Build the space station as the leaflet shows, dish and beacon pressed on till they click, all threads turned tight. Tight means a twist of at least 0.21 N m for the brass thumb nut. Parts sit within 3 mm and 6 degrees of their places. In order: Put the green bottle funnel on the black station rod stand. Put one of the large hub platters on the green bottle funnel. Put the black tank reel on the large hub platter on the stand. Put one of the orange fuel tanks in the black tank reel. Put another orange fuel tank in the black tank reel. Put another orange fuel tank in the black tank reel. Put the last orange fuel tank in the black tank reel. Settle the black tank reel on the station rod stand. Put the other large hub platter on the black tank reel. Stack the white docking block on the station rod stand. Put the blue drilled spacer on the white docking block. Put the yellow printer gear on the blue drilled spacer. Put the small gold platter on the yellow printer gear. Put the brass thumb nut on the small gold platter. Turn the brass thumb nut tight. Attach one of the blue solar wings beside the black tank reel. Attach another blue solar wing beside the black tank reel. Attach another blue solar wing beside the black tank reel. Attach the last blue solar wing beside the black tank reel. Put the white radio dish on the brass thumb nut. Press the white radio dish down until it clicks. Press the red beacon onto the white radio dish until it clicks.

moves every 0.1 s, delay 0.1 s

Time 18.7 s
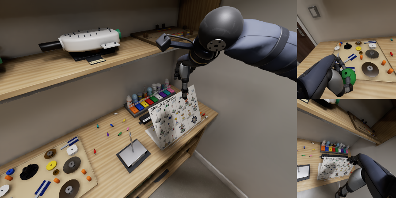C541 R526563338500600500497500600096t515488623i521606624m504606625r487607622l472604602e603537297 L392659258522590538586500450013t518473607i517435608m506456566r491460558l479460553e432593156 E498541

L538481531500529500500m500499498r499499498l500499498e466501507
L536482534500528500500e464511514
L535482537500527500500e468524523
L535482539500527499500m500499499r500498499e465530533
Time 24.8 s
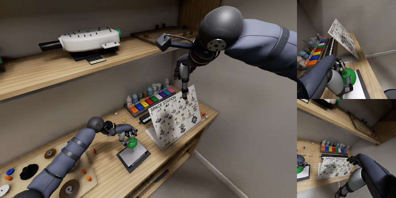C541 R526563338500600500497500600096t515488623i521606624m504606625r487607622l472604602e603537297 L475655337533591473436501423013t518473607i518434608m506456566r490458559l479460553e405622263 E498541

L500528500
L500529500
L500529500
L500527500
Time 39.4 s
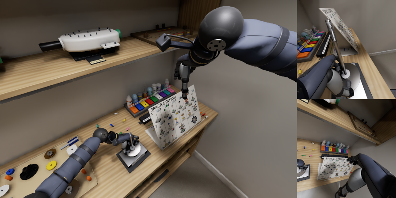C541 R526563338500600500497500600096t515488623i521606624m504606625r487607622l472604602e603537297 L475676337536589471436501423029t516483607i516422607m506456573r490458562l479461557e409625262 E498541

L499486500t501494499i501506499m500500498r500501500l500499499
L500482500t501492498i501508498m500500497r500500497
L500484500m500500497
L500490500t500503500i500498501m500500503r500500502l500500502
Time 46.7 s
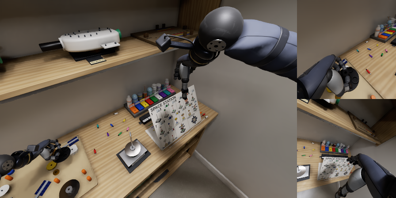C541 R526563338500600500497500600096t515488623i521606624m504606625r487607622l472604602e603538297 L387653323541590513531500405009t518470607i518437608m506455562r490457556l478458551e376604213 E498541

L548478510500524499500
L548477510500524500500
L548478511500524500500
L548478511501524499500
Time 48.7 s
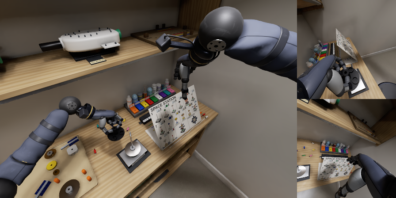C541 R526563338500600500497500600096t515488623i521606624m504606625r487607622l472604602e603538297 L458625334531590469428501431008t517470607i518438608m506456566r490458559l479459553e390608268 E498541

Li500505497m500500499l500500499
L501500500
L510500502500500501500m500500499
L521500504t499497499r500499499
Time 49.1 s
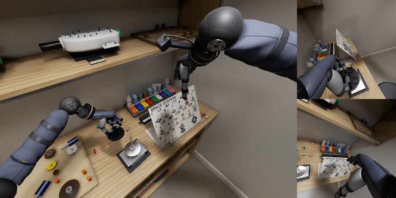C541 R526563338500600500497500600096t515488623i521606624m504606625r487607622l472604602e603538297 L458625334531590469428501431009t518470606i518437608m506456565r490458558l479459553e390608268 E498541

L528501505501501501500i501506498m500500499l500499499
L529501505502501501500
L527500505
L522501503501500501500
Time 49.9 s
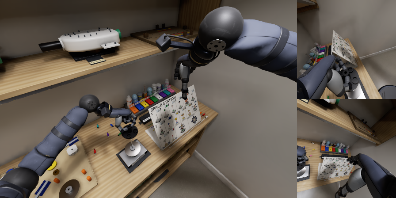C541 R526563338500600500497500600096t515488623i521606624m504606625r487607622l472604602e603538297 L474626338528591471427500432008t517470607i518438609m506456564r490457557l478458552e399610276 E498541

L500506500
L500505499
L500504499
L500501500
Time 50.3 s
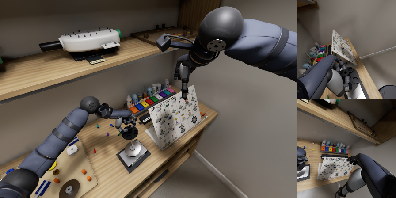C541 R526563338500600500497500600096t515488623i521606624m504606625r487607622l472604602e603538297 L474629337528591471427501432008t517470607i518438609m506456564r490457557l478458552e399611275 E498541

hold
hold
L500505500
L500511500
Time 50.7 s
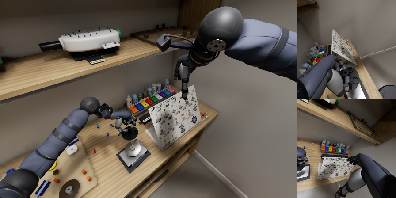C541 R526563338500600500497500600096t515488623i521606624m504606625r487607622l472604602e603538297 L474629338528591471427501432008t517470607i518438609m506456564r490457557l478458552e399611275 E498541

L500514500
L500514500
L500511499
L500507499
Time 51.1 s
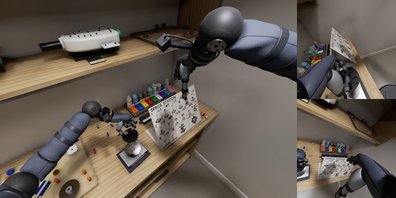C541 R526563338500600500497500600096t515488623i521606624m504606625r487607622l472604602e603538297 L474635338528591471427501432008t517470607i518438609m506456564r490457557l478458552e400613273 E498541

L500504500i501506497m500499499r499500499
Lt500497498l500500499
L500500500
hold
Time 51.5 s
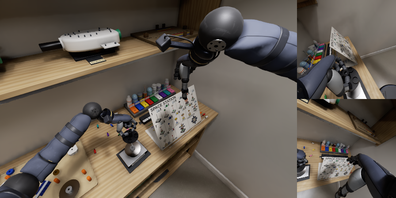C541 R526563338500600500497500600096t515488623i521606624m504606625r487607622l472604602e603538297 L474636338528591471427501432009t517470607i518438609m506455563r490457556l478458551e400613272 E498541

L500501500
L500510500
L500520500500501500500
L500526500500502500500t499498498
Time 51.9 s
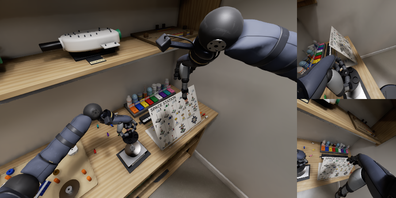C541 R526563338500600500497500600096t515488623i521606624m504606625r487607622l472604602e603538297 L474639338528591471427501432009t518470607i518438608m506455563r490457556l478458551e400614272 E498541

L500527500t499499499i501504498m500501501r500500501l501500501
L500528500500501500500m500501502r500500502l501501502
L500527500500501500500m500501503r500501502
L500527500500502500500r500501502l501501502
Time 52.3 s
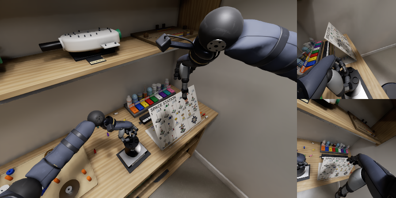C541 R526563338500600500497500600096t515488623i521606624m504606625r487607622l472604602e603538297 L474651338528591470425501434009t518470607i518438608m506456564r490458557l478459552e402617270 E498541

L500527500
L500525500501501500500
L500521500501501500500
L500516500
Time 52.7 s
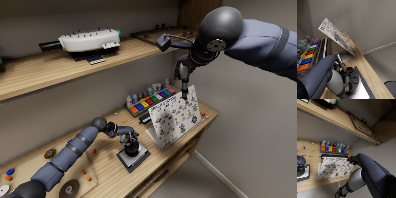C541 R526563338500600500497500600096t515488623i521606624m504606625r487607622l472604602e603538297 L474662337527591470424501435008t517470607i518438608m506456566r490458559l479460553e405619268 E498541

L500511500t500499499
L500506500i500501500
Lt500501500i500499500
Lt500502500i500498500
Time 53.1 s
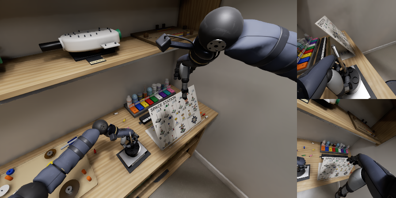C541 R526563338500600500497500600096t515488623i521606624m504606625r487607622l472604602e603538297 L475666338527591470424501436009t518470607i518438608m506456566r490458559l479460554e406620268 E498541

Lt499504500i499496500
Lt499505500i499496500
Lt499505500i499493500m500501504r500500502l500500502
Li500495499m500500506l500500503
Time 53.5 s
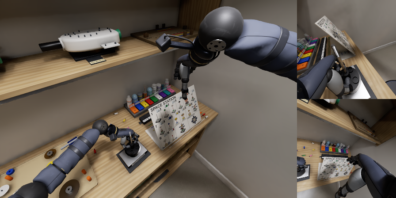C541 R526563338500600500497500600096t515488623i521606624m504606625r487607622l472604602e603538297 L475667337527591470424501436016t517475607i517433608m506456566r490458559l479460554e406620268 E498541

Lt500501500i500497499m500500506l500500503
Lm500500504r500500502l500500503
L500498500r500500502
L500492500r500500502
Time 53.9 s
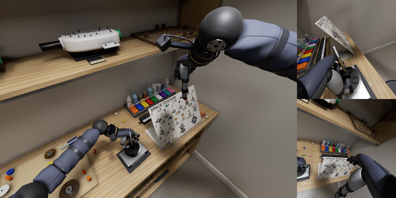C541 R526563338500600500497500600096t515488623i521606624m504606625r487607622l472604602e603538297 L475666337527591470424501436019t517477607i517429608m506456573r490459562l478460557e406620268 E498541

L499485500m500500501r500500502
L499483500r500500502l501501501
L500484500
Lr500501501
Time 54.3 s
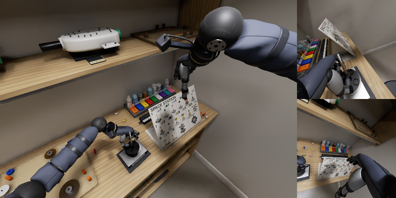C541 R526563338500600500497500600096t515488623i521606624m504606625r487607622l472604602e603538297 L474661338527591470424501436019t517477607i517429608m506457574r490459564l478460559e405619268 E498541

L500497500r500501501l500500501
hold
hold
L494495507r500500501
L487491514
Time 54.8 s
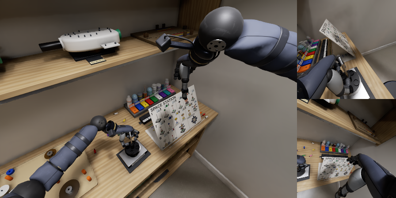C541 R526563338500600500497500600096t515488623i521606624m504606625r487607622l472604602e603538297 L474659338527591469424501436019t517477607i517429608m506457574r490460566l478461560e404619269 E498541

L480491514500502500500
L475495509500504501500t500499500
L470501499501507502500t500497499i500503499m500500499r500500499l501500499
L466509488502509502500t500498500i500502500m500500501r500501500l501500500
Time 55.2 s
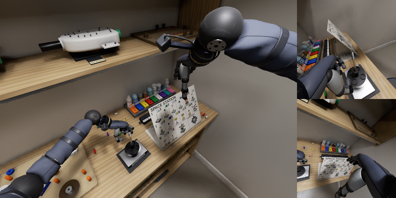C541 R526563338500600500497500600096t515488623i521606624m504606625r487607622l472604602e603538297 L465656343525592469421501439019t517477607i517429607m506457574r490460566l478461560e403615272 E498541

L465513482503510502500t500498499m500500499r500500499l500500499
L465514480503510501500t500501500m500500501r500500501l500501500
L466514481502510501500t500501500
L466514481502510502500
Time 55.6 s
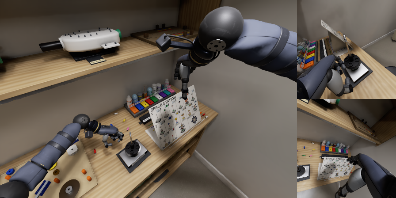C541 R526563338500600500496500600096t515488623i521606624m504606625r487607622l472604602e603538297 L451661336519593470414501450016t517475606i517431607m506457574r490460566l479461559e396614267 E498541

L466514481502510502500
L466514481502510501500t500499500
L466514481502511501500
L465514481503511501500
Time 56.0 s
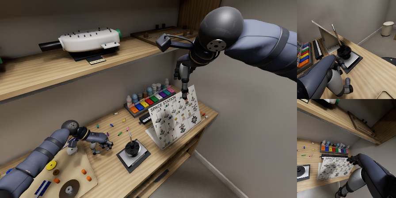C541 R526563338500600500497500600096t515488623i521606624m504606625r487607622l472604602e603538297 L434668327512595471406501465016t517475606i517431607m506457575r490460567l479461560e389612260 E498541

L465514481503510501500
L466514481503510501500
L466513482503510501500
L467513482502510501500
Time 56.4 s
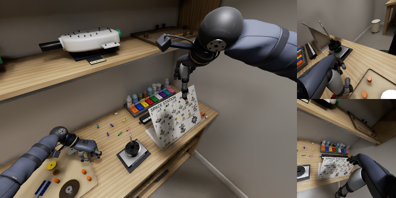C541 R526563338500600500497500600096t515488623i521606624m504606625r487607622l472604602e603538297 L419674319506596474402501480016t517475606i517431607m506457575r490460567l479461560e385610255 E498541

L473511485502508501500
L480508489502506501500
L489504494
hold
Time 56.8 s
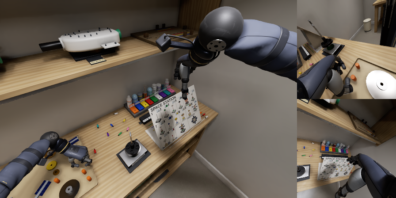C541 R526563338500600500497500600096t515488623i521606624m504606625r487607622l472604602e603538297 L408678313502597476400500491016t517475606i517431607m506457575r490460567l479461560e382608252 E498541

hold
hold
hold
L500508497
L500516494
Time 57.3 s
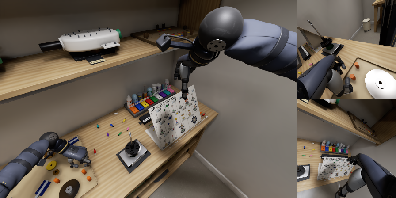C541 R526563338500600500497500600096t515488623i521606624m504606625r487607622l472604602e603538297 L408678313502597476400500491016t517475606i517431607m506457575r490460567l479461560e381608252 E498541

L500519494
L501518496t501496500i501504500
L500517498i501505500
L500514499t500496500
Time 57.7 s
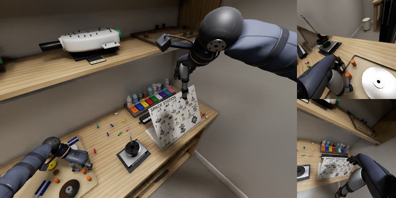C541 R526563338500600500497500600096t515488623i521606624m504606625r487607622l472604602e603538297 L408686311502597476400500491013t517473606i518433608m506457575r490460567l479461560e384611251 E498541

L500508500500501500500i500505500
Lt500498500i500505500
Lt500498500i500505500
Lt500497500i500505500
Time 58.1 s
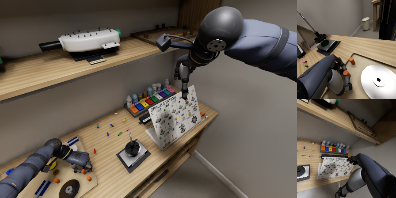C541 R526563338500600500497500600096t515488623i521606624m504606625r487607622l472604602e603538297 L408689311502597476400500491007t517470606i518438608m506457575r490460567l479461560e385612253 E498541

Lt500501500i500501500r500500499
Lt501499499i501502499m500500499l500499499
Lt501496498i501504497m500500497r500500497l501499498
Lt501494498i501505497r500500497l501499497
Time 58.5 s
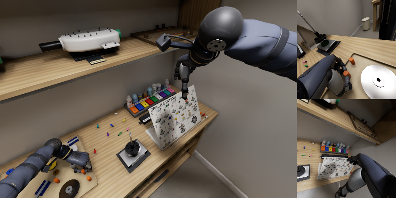C541 R526563338500600500497500600096t515488623i521606624m504606625r487607622l472604602e603538297 L408689311502597476400500491006t518470606i518440608m506457574r490460566l478461559e385612253 E498541

L500499500m500500497r500500497
L500491500t500494498i501507497m500500497r500500497l500500498
L501482501m500500497r500500497l500500498
L502476507m500500497r500500497l500500498
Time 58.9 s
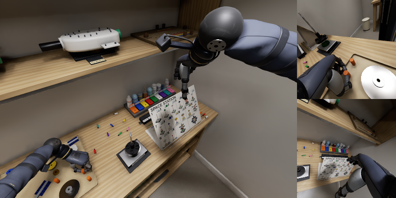C541 R526563338500600500497500600096t515488623i521606624m504606625r487607622l472604602e603538297 L408687311502597476400500491004t518468606i518440608m506456570r490460562l479460556e385612252 E498541

L505475515
L508476529m500500497r500499497l500499498
L513478541499500500500
L519478546m500500497r500499497l500499498
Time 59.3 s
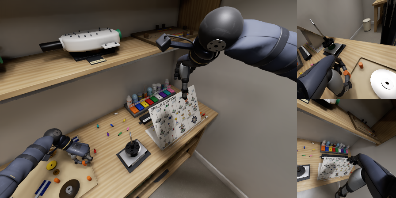C541 R526563338500600500497500600096t515488623i521606624m504606625r487607622l472604602e603538298 L411676320502597476400500491004t518468606i518440608m507456567r490459559l478460553e384609256 E498541

L524479544
L533481538500499501500m500499498r500499498l500499498
L541483530
L547486522500500500500e520498522
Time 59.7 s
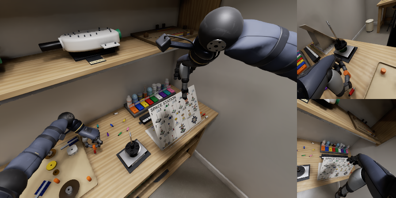C541 R526563338500600500497500600096t515488623i521606624m504606625r487607622l472604602e603537297 L423668337502597475400499491004t518468606i518440608m507456564r490459556l478459551e394608273 E498541

L550488516m500499499r499498500
L553490511500500500500
L554492508
L554494506
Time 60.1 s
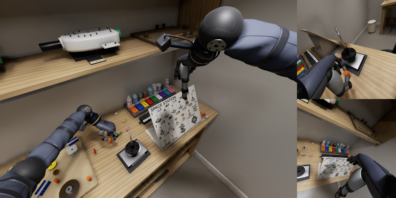C541 R526563338500600500497500600096t515488623i521606624m504606625r487607622l472604602e603537297 L445663344502597474400499491005t518468606i518440608m506455563r490457556l478458551e403608281 E498541

L554495505500500500500
L549497503
L543500501
L531505498
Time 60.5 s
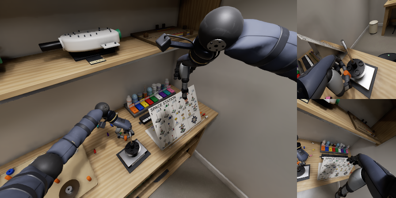C541 R526563338500600500497500600096t515488623i521606624m504606625r487607622l472604602e603537297 L466661346501597474400499491005t518468606i518440608m506455563r490457556l478458551e414610286 E498541

L520509496
L510507496
hold
hold
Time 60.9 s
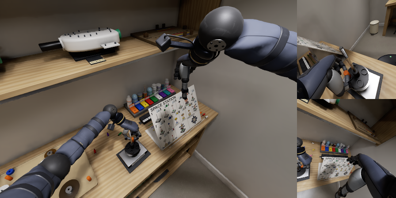C541 R526563338500600500496500600096t515488623i521606624m504606625r487607622l472604602e603537297 L474664345501597474400499491005t518468606i518440608m506455563r490457556l478458551e419611287 E498541

hold
hold
L499501500500500498500
L498501500500500496500
L498503500
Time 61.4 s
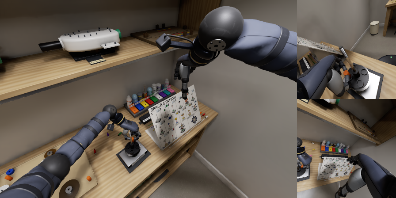C541 R526563338500600500497500600096t515488623i521606624m504606625r487607622l472604602e603537297 L474664345503597474400501491005t518468606i518440608m506455563r490457556l478458551e419612286 E498541

L499506500
L500508500
L500507500t500496498i501506497
L500504500t500499499i500502499
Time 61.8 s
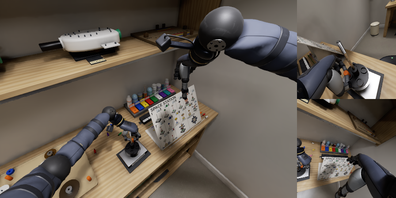C541 R526563338500600500497500600096t515488623i521606624m504606625r487607622l472604602e603537297 L474667345505597474400503491005t518468606i518440608m506455563r490457556l478458551e420612286 E498541

Lt500501500i500499500
L500500500t500503500i500498500
Lt500504501i500497500
Lt500505500i500496500
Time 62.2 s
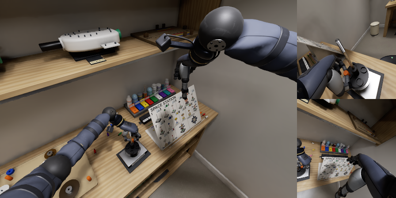C541 R526563338500600500497500600096t515488623i521606624m504606625r487607622l472604602e603537297 L474667345505597474400503491008t518470606i518438608m506455563r490457556l478458551e420613286 E498541

Lt499505500i499493500m500501505r500502503l500502504
Lm500502507r500501503l500501503
Lt499501500m500502507r500502506l501502506
Lm500500506r500501503l501500503
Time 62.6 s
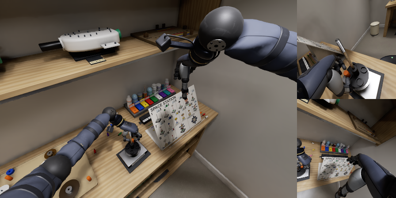C541 R526563338500600500497500600096t515488623i521606624m504606625r487607622l472604602e603537297 L474668345505597474400502491016t517475607i517432608m506456568r490458559l478460554e420612286 E498541

L500499500m500500504r500500502l500500503
L500492500m500500503r500500502l500500502
L500484500
L500482500r500500502
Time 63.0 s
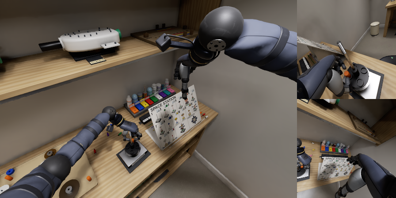C541 R526563338500600500497500600096t515488623i521606624m504606625r487607622l472604602e603537297 L474665345505597475400502491016t517475607i517431608m506457573r490459563l478460558e419612286 E498541

L500485499r500500502l501500501
L500491499l501500501
L500497500
Lr500501501
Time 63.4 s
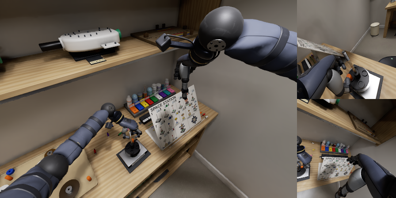C541 R526563338500600500497500600096t515488623i521606624m504606625r487607622l472604602e603537297 L474660345505597475400502491015t517475607i517431608m506457574r490459565l479461559e418611286 E498541

hold
L498500500t500501500
L488499502
L475498504
L463499503e480493496
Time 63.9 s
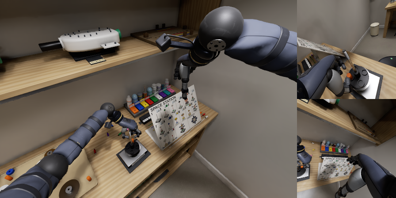C541 R526563338500600500497500600096t515488623i521606624m504606625r487607622l472604602e603537297 L473660345505597474400503491016t517475607i517431608m506457574r490460566l479461559e417611286 E498541

L454501499
L451504493501500500500
L453507486501500501500
L459508481
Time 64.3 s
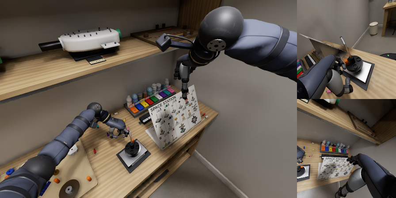C541 R526563338500600500496500600096t515488623i521606624m504606625r487607622l472604602e603537297 L454660345505597475400503491016t517475607i517431608m506457574r490460566l479461559e407609283 E498541

L465509477
L469511474
L472513471
L474514469500500501500
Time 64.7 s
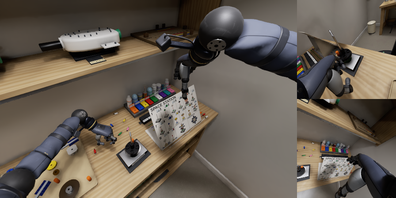C541 R526563338500600500496500600096t515488623i521606624m504606625r487607622l472604602e603537297 L438664336504597476400502491016t517475607i517431608m506457574r490460566l479461559e396610272 E498541

L477514467
L479514466
L480515465
L481515465500500501500
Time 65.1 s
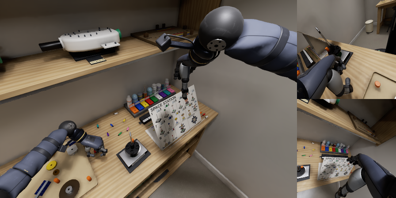C541 R526563338500600500496500600096t515488623i521606624m504606625r487607622l472604602e603537297 L428671321503597476400501491016t517475607i517431608m506457574r490460566l479461559e387611259 E498541

L482515466
L485512472
L488509480
L494505489
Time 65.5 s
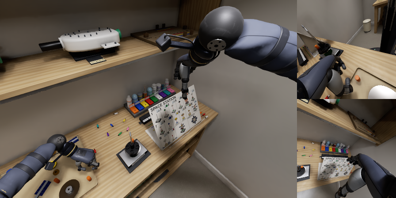C541 R526563338500600500497500600096t515488623i521606624m504606625r487607622l472604602e603537297 L420676309502597476400500491016t517475607i517431608m506457574r490460566l479461559e381610246 E498541

L498501497
hold
hold
hold
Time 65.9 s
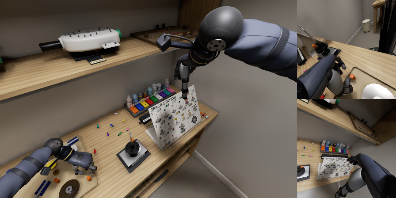C541 R526563338500600500497500600096t515488623i521606624m504606625r487607622l472604602e603537297 L418678305502597476400500491016t517475607i517431608m506457574r490460566l479461559e380609244 E498541

hold
L500509497e500500500
L500517494
L500519494
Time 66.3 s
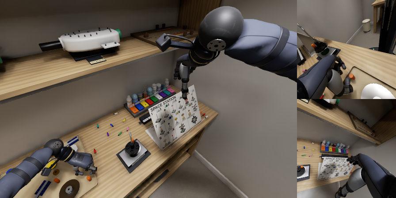C541 R526563338500600500497500600096t515488623i521606624m504606625r487607622l472604602e603537297 L418680304502597476400500491016t517475607i517431608m506457574r490460566l479461559e380609244 E498541

L501518496t501496500i501505500
L500517498t501495500i501506500
L500514499
L500508500i500506500
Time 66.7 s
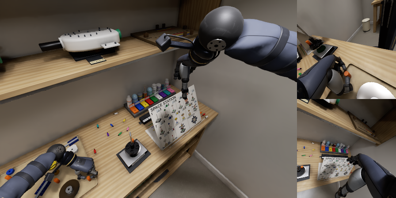C541 R526563338500600500497500600096t515488623i521606624m504606625r487607622l472604602e603537297 L418688302502597476400500491010t517472607i518436608m506457574r490460566l479461559e382612244 E498541

Lt500498500i500506500
Lt500498500i501506500
Lt500499500i500501499
Lt500499499i501502498
